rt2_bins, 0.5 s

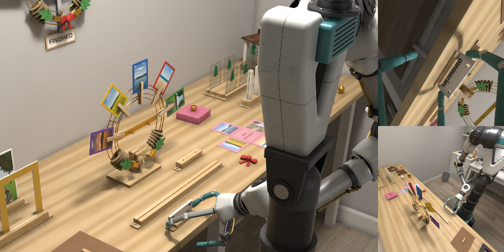R 323 -104 3, 77 -2 -64, 64 -3 77, 113, tips 0 -62 199, 55 32 199, -55 32 200. Base. Camera -356 941 938, 49 -75 -46, -83 -56 2

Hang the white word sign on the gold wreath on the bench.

0 124 128 167 128 128 128 112 128 128 128 127 128 129 129 127 128 128 128 128
